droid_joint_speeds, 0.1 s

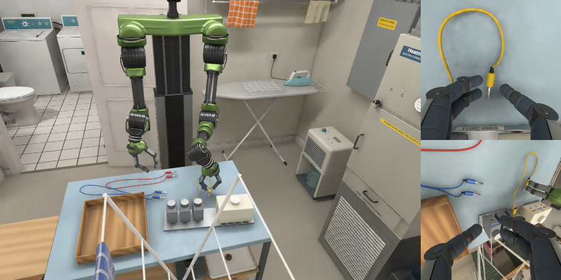R joints 2 4 125 -14 -107 -90, 524 -200 1048, 37 44 -82, -8 89 44, 26, tips 0 -22 146, 12 21 147, -12 21 147. L joints -23 20 78 -41 -102 -88, 566 89 902, 0 0 -100, 24 97 0, 25, tips 0 22 146, 12 -20 146, -12 -20 146. Torso joints 711. Base. Camera 1575 -203 1889, -80 23 -55, 25 97 4

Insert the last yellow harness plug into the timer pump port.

[0.00, 0.00, 0.00, 0.00, 0.00, 0.00, 0.80, 0.000, 0.000, 0.000, 0.000, 0.000, 0.000, 0.000, 0.000, 0.000, 0.01, 0.00, -0.14, 0.01, 0.12, 0.09, 0.79, 0.000, 0.000, 0.000, 0.000, 0.000, 0.000, 0.000, 0.000, 0.000, 0.000, 0.000, 0.000, 0.00]
